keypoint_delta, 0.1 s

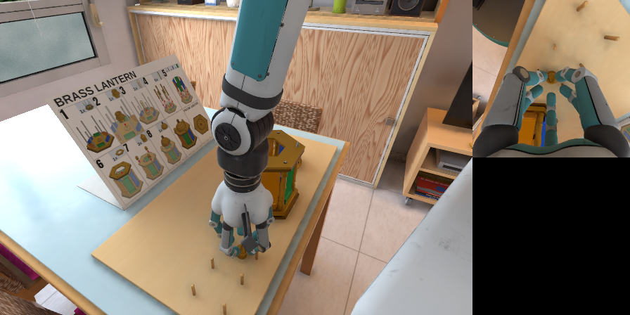R 6 432 332, 0 100 0, -64 0 76, 32, tips 0 -24 147, 23 -7 146, 14 19 147, -14 19 146, -23 -7 147. Camera 488, -1 58 82, 100 1 0

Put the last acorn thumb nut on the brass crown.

R499515500496500504502500497t500501500i500500500m500499500r500500500l501500500
